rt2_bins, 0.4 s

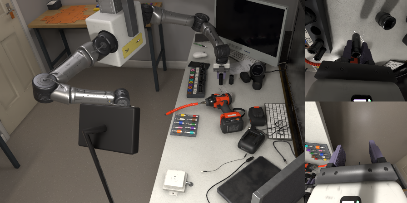R 310 -441 169, 0 0 -100, -84 -55 0, 64. L 551 220 96, 1 0 -100, 95 32 1, 24. Base. Camera 993 -1182 1091, -45 64 -62, 86 49 -12

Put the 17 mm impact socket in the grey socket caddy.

0 128 128 128 128 128 128 82 66 105 135 128 128 128 229 128 128 128
